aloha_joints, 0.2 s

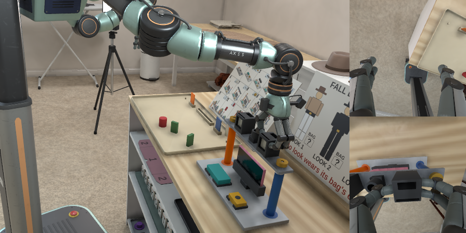R joints 14 65 49 60 -85 73, 368 -738 198, 0 -3 -100, -33 -95 3, 42, tips 0 -31 127, 12 28 129, -12 28 128. L joints 33 -8 83 -7 -115 91, 565 186 217, 1 0 -100, 0 -100 0, 126, tips 0 75 145, 12 -74 147, -12 -74 147. Torso joints 846. Base. Camera -380 -1241 643, 58 71 -41, 79 -60 8
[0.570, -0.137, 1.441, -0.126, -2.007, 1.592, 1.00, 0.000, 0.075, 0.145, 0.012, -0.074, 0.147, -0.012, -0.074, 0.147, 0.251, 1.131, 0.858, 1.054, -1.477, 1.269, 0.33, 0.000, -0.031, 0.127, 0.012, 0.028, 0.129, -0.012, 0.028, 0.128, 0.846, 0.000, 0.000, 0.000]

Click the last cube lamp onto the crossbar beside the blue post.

[0.572, -0.139, 1.443, -0.128, -2.011, 1.592, 1.00, 0.000, 0.075, 0.145, 0.012, -0.074, 0.147, -0.012, -0.074, 0.147, 0.229, 1.135, 0.879, 1.066, -1.479, 1.286, 0.21, 0.000, -0.008, 0.119, 0.012, 0.008, 0.121, -0.012, 0.008, 0.121, 0.845, 0.000, 0.000, 0.000]
